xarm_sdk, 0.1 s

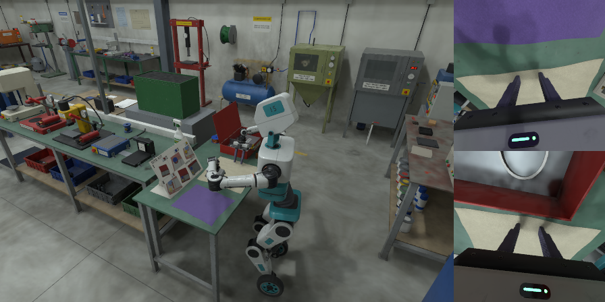R 375 -358 17, 8 33 -94, -98 21 -1, 50. L 441 -33 17, -6 -35 -94, 98 -20 1, 50. Base. Camera -58 1495 1219, 24 -83 -50, -96 -27 0
right.set_servo_cartesian([375.0, -358.2, 16.9, -179.4, 20.0, -101.7])
right.set_gripper_position(335)
left.set_servo_cartesian([440.7, -32.9, 16.9, 179.7, 20.7, 78.5])
left.set_gripper_position(331)
base.move(0.0, 0.0, 0.0)

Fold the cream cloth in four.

right.set_servo_cartesian([375.1, -358.2, 9.9, -179.5, 20.0, -101.7])
right.set_gripper_position(269)
left.set_servo_cartesian([440.4, -31.9, 8.0, 180.0, 20.1, 78.6])
left.set_gripper_position(265)
